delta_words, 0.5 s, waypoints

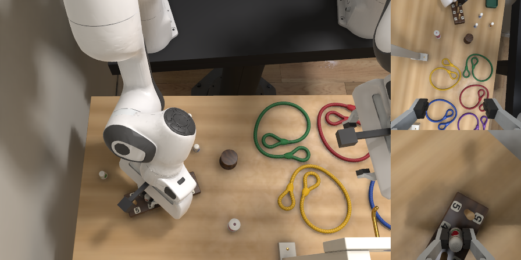R -117 874 168, -31 88 -36, -75 1 67, 19. L 299 610 207, -37 93 2, -13 -7 99, 80. Camera 1688, 0 93 37, 100 0 0

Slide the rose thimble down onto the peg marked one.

R right 5 up 33 away 2 ccw 1 close 10 L right 0
